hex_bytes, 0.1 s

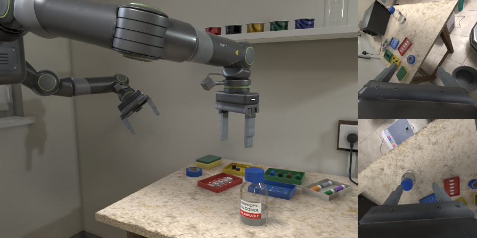R 142 186 804, -1 100 0, -54 -1 84, 80. L -138 210 1235, 52 69 -51, -79 61 2, 110. Camera 1122, 0 16 99, 100 2 0

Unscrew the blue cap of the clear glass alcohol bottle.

7B17658827FC8028734608027E083D88E84C75D000
